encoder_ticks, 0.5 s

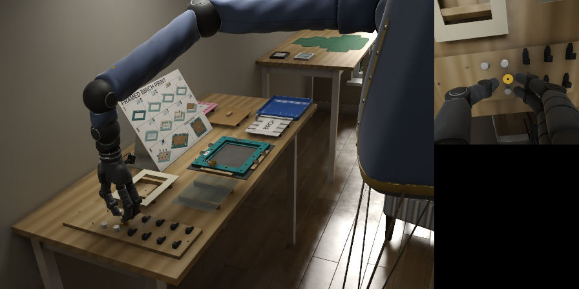R joints 89 9 -109 78 -71 3 1, 823 70 57, -1 0 -100, -93 37 1, 30, tips 0 -27 177, 15 25 178, -15 25 178. Torso joints 819. Base. Camera 229 1042 773, 26 -87 -43, -96 -26 -6
3063,2150,808,2931,1237,2085,2059,30,0,-27,177,15,25,178,-15,25,178,819,0,0,2048

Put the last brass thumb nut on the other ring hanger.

3049,2149,803,2925,1246,2076,2054,29,0,-27,177,15,26,178,-15,24,178,819,0,0,2048
